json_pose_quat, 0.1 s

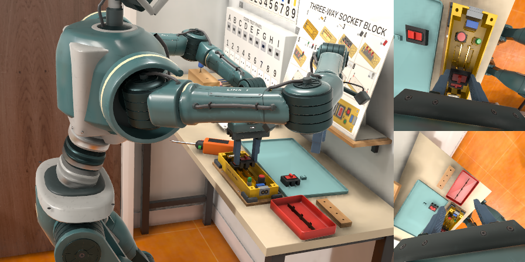R 481 -192 219, 0 0 -100, -65 -76 0, 66. L 414 49 65, 1 0 -100, -100 1 -1, 43. Base. Camera -215 -1203 732, 33 86 -39, 94 -33 6
{"right": {"position": [0.481, -0.192, 0.219], "rotation": [0.002, -0.939, 0.343, -0.001], "gripper": 0.066}, "left": {"position": [0.414, 0.049, 0.065], "rotation": [0.001, -0.704, 0.710, -0.002], "gripper": 0.043}, "base": [0.000, 0.000, 0.000]}

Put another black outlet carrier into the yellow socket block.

{"left": {"position": [0.413, 0.049, 0.055], "rotation": [0.001, -0.705, 0.709, -0.002], "gripper": 0.031}}
